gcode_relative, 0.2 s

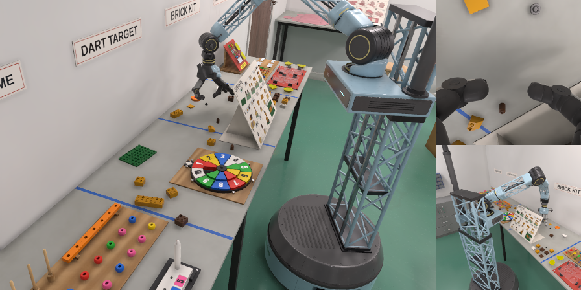R 673 -276 80, -5 2 -100, -87 -50 3, 46, tips 0 -36 158, 30 119 162, 0 34 160, -30 125 157. Base. Camera 674 1365 826, -3 -85 -53, -100 0 6

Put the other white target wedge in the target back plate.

G91 G1 X-11.0 Y-52.1 Z0.6 A0.4 B0.3 C-5.2 S46.8
